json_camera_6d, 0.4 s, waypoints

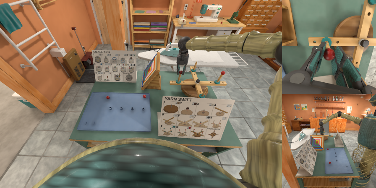R 334 -189 888, 17 66 73, 92 17 -36, 26. Base. Head 3 50. Camera 1564, 0 -64 -77
{"arm": {"position": [0.334, -0.189, 0.888], "rotation": [0.357, -0.732, 0.580, 0.919, 0.165, -0.358], "gripper": 0.026}, "base": [0.000, 0.000, 0.000], "head": [0.057, 0.875]}

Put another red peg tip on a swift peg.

{"arm": {"position": [0.336, -0.187, 0.888], "rotation": [0.357, -0.732, 0.580, 0.919, 0.163, -0.360], "gripper": 0.001}, "base": [0.000, 0.000, 0.000], "head": [0.058, 0.875]}
